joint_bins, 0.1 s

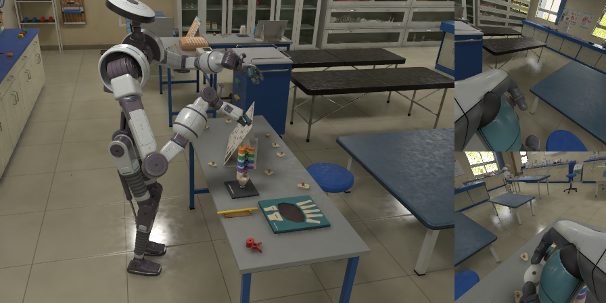R joints 30 29 -30 134 4 -94 99, 604 -104 333, 45 48 -75, 72 -69 -1, 20, tips 24 30 133, 26 85 136, 9 55 80. L joints 40 62 -29 122 21 -84 125, 693 402 397, 67 -25 -70, -35 -94 1, 31, tips 24 -23 135, 24 -94 137, 9 -54 93. Torso joints 562. Base. Camera 606 -2115 1210, -4 89 -46, 100 6 3

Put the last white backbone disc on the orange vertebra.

123 136 137 129 135 134 127 34 128 128 128 128 128 128 128 128 128 128 128 128 128 128 128 128 66 128 128 128 128 128 128 128 128 128 128 128 128 128
